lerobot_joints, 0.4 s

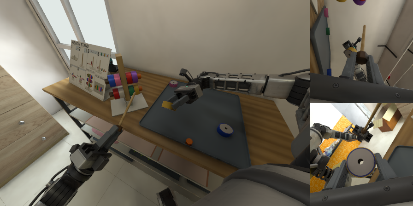R joints 77 72 -95 95 -14 76 -71, 369 -206 136, -23 95 -20, 83 8 -55, 56. L joints 1 39 -42 120 -6 21 -60, 352 11 110, 43 -84 33, -26 23 94, 22. Torso joints 335. Base. Head -23 42. Camera 117 -33 415, 69 -29 -67, -39 -92 0
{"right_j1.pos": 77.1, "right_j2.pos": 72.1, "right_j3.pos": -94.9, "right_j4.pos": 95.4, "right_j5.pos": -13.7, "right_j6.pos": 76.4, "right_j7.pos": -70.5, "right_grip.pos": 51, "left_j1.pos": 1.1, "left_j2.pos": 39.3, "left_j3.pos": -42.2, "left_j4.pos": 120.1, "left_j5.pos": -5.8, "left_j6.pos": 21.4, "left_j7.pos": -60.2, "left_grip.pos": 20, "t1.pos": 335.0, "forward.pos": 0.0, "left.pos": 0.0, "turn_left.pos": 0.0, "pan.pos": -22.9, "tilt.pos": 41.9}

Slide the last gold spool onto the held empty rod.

{"right_j1.pos": 76.9, "right_j2.pos": 53.4, "right_j3.pos": -92.4, "right_j4.pos": 77.5, "right_j5.pos": -3.9, "right_j6.pos": 79.2, "right_j7.pos": -56.4, "right_grip.pos": 42, "left_j1.pos": 1.2, "left_j2.pos": 39.3, "left_j3.pos": -42.2, "left_j4.pos": 120.0, "left_j5.pos": -5.8, "left_j6.pos": 21.5, "left_j7.pos": -60.2, "left_grip.pos": 0, "t1.pos": 335.0, "forward.pos": -0.1, "left.pos": 0.0, "turn_left.pos": 0.0, "pan.pos": -22.9, "tilt.pos": 41.9}
